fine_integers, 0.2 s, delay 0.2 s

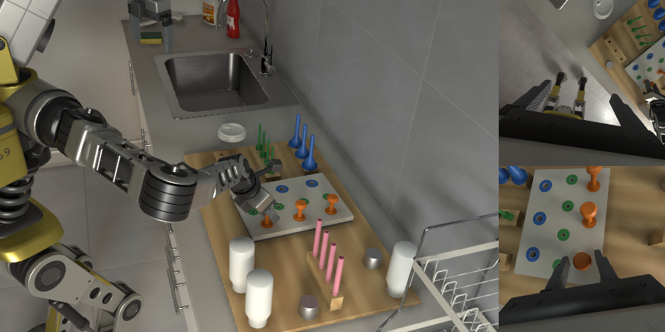R 373 -471 73, 50 -12 -86, -23 -97 0, 47. L 400 -50 397, 0 0 -100, 0 -100 0, 110. Base. Camera -454 -1072 949, 63 51 -58, 64 -77 2
37294,-47090,7265,29476,-3514,8203,4652,40016,-4962,39680,31415,-1,11,11000,0,0,0

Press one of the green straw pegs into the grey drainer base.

37088,-47072,8152,29485,-3524,8179,4652,40073,-4961,39624,31415,3,2,11000,5,-5,0
